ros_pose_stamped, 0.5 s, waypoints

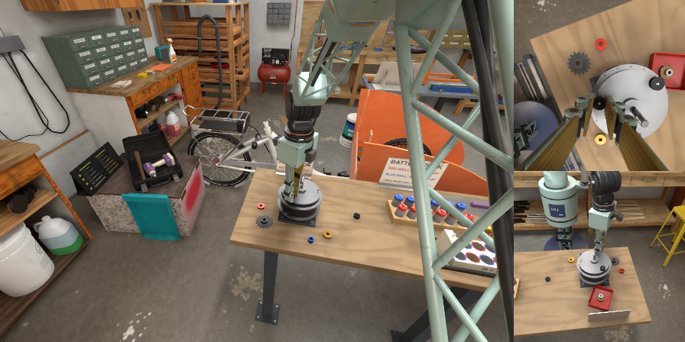R 699 349 148, 0 0 -100, 95 -31 0, 23. Base. Camera 61 241 732, 74 29 -60, 36 -93 0
pose: {position: {x: 0.6988, y: 0.3489, z: 0.1476}, orientation: {x: 0.811, y: 0.585, z: -0.001, w: 0.001}}
gripper: {position: 0.0227}
base: {forward: 0.0000, left: 0.0000, turn_left: 0.000}

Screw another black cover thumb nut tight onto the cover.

pose: {position: {x: 0.6996, y: 0.3498, z: 0.1462}, orientation: {x: 0.979, y: 0.206, z: -0.001, w: 0.001}}
gripper: {position: 0.0012}
base: {forward: 0.0000, left: -0.0006, turn_left: 0.000}
